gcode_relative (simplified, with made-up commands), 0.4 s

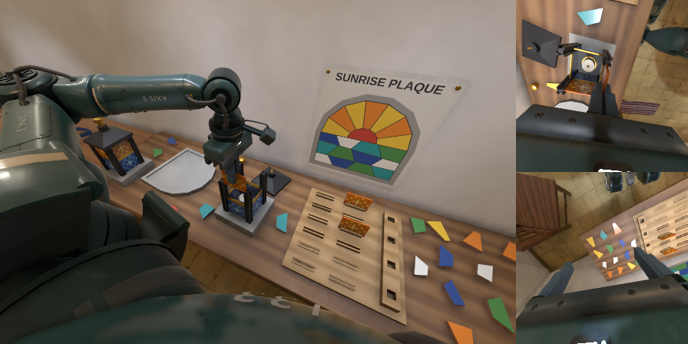R 373 -303 393, 0 0 -100, 0 100 0, 110. L 326 318 187, 0 0 -100, -99 -15 0, 3. Base. Head 39 42. Camera 94 52 522, 57 46 -67, 63 -78 0

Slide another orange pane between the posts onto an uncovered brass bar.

T2 G91 G1 X0.1 Y0.0 Z-35.2 A0.0 B0.0 C0.0 S0.0
